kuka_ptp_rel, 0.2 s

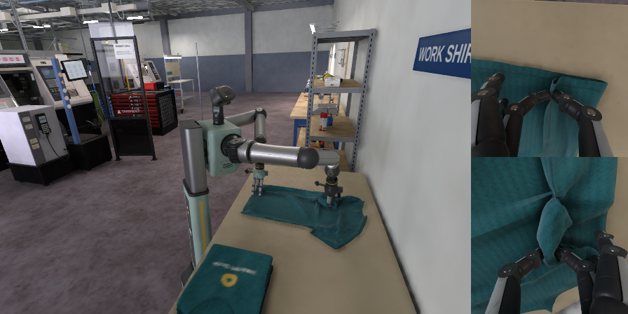R joints 102 60 -117 94 -59 4 92, 580 -379 35, 20 11 -97, 82 52 23, 2, tips 0 -13 144, 23 78 146, 0 7 145, -23 78 145. L joints 103 -2 -111 124 -64 -1 82, 293 -43 31, -2 -2 -100, 66 75 -3, 0, tips 0 12 144, 23 -78 145, 0 -4 143, -23 -78 145. Torso joints 681. Base. Camera -370 -1327 822, 34 87 -36, 93 -38 -3

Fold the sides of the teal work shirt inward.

R: GRIP(0.0)
R: SET_thumb({thumb_x 0.0, thumb_y -1.1, thumb_z -0.2})
R: SET_index({index_x 0.0, index_y 1.5, index_z -1.0})
R: SET_middle({middle_x 0.0, middle_y 1.2, middle_z 0.2})
R: SET_ring({ring_x 0.0, ring_y 1.5, ring_z -0.5})
L: PTP_REL {A1 -0.07, A2 -0.13, A3 -0.02, A4 -0.06, A5 0.00, A6 -0.07, A7 0.07}
L: SET_thumb({thumb_x 0.0, thumb_y 1.3, thumb_z 0.8})
L: SET_index({index_x 0.0, index_y -2.1, index_z -0.8})
L: SET_middle({middle_x 0.0, middle_y -1.8, middle_z 2.4})
